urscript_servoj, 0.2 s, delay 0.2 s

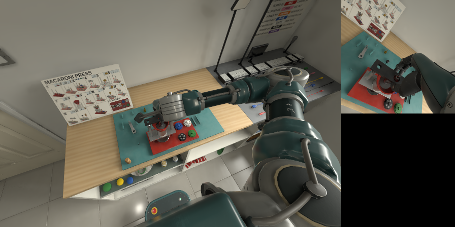R joints 73 54 -94 134 34 -79 86, 441 -101 253, 0 1 -100, 100 1 0, 25, tips 16 27 124, 24 67 125, 6 67 125, -10 43 56, -22 42 51. Torso joints 851. Base. Camera 120 -30 761, 53 -20 -83, -36 -93 0
servoj([1.2761, 0.9369, -1.6378, 2.3313, 0.5878, -1.3867, 1.5002])
rq_move(189)
set_thumb([0.016, 0.027, 0.124])
set_index([0.024, 0.067, 0.125])
set_middle([0.006, 0.067, 0.125])
set_ring([-0.010, 0.043, 0.056])
set_little([-0.022, 0.042, 0.051])
set_torso([0.851])
set_base([0.000, 0.000, 0.0000])

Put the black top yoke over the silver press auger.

servoj([1.2525, 0.9344, -1.6483, 2.3216, 0.5560, -1.3742, 1.5073])
rq_move(228)
set_thumb([0.016, 0.046, 0.118])
set_index([0.023, 0.057, 0.122])
set_middle([0.006, 0.057, 0.121])
set_little([-0.021, 0.042, 0.051])
